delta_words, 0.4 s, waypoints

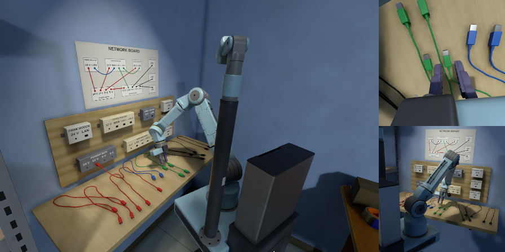R -115 587 918, 31 91 -29, -68 0 -74, 23. Base. Camera 1496, 2 36 93, 100 -6 0

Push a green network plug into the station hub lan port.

R down 38 away 1 tipaway 0 B500500500
